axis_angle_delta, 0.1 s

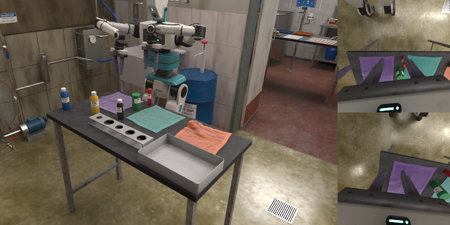R 452 -89 157, 15 -1 -99, 2 100 0, 50. L 392 162 225, 10 2 -100, -9 100 1, 67. Base. Camera 1808 1256 791, -75 -49 -45, -56 83 3

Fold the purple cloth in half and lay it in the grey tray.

right position: 0.9 0.7 -5.1; rotation: 0.09 -0.98 -0.16 3.2
left position: 2.3 -0.3 -4.5; rotation: 0.08 -0.84 0.53 3.7; gripper: 5.0
